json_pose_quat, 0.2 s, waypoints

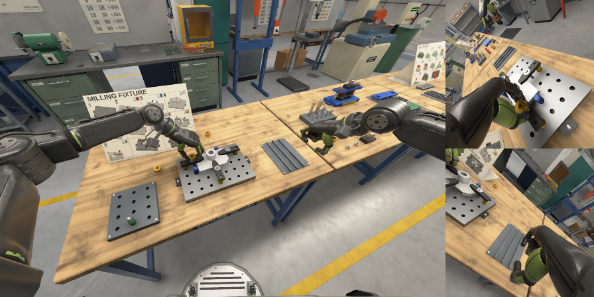R 491 -333 165, 0 0 -100, 91 42 0, 21, tips 16 21 106, 17 72 108, 6 44 74, -10 40 66, -21 39 60. L 516 117 92, 1 1 -100, -7 100 1, 24, tips 16 -27 124, 24 -65 125, 7 -67 125, -10 -42 56, -22 -42 51. Base. Head -1 46. Camera 103 -2 568, 69 -1 -72, -2 -100 0
{"right": {"position": [0.491, -0.333, 0.165], "rotation": [0.000, 0.539, 0.842, 0.002], "gripper": 0.021, "thumb": [0.016, 0.021, 0.106], "index": [0.017, 0.072, 0.108], "middle": [0.006, 0.044, 0.074], "ring": [-0.010, 0.040, 0.066], "little": [-0.021, 0.039, 0.060]}, "left": {"position": [0.516, 0.117, 0.092], "rotation": [0.003, -0.035, 0.999, 0.004], "gripper": 0.024, "thumb": [0.016, -0.027, 0.124], "index": [0.024, -0.065, 0.125], "middle": [0.007, -0.067, 0.125], "ring": [-0.010, -0.042, 0.056], "little": [-0.022, -0.042, 0.051]}, "base": [0.000, 0.000, 0.000], "head": [-0.018, 0.804]}

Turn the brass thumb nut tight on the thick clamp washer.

{"right": {"position": [0.491, -0.332, 0.165], "rotation": [0.002, 0.546, 0.838, 0.000], "gripper": 0.022, "thumb": [0.016, 0.023, 0.108], "little": [-0.021, 0.039, 0.059]}, "left": {"position": [0.518, 0.119, 0.091], "rotation": [-0.001, 0.361, 0.933, 0.004], "gripper": 0.010, "thumb": [0.013, -0.039, 0.120], "index": [0.023, -0.059, 0.123], "middle": [0.006, -0.059, 0.122], "little": [-0.021, -0.042, 0.051]}, "head": [-0.022, 0.802]}
